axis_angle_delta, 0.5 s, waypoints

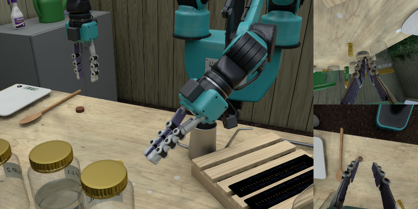R 587 -333 124, 0 0 -100, 4 100 0, 42. L 876 40 114, 56 -49 -67, 66 75 0, 4. Camera 1326 257 459, -81 -38 -44, -42 91 -1

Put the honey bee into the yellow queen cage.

right position: 2.7 -2.7 -5.0; rotation: 0.04 0.07 -1.00 1.0; gripper: 4.3
left position: 0.1 -0.3 -0.1; rotation: -0.58 -0.75 0.32 0.5; gripper: 0.0
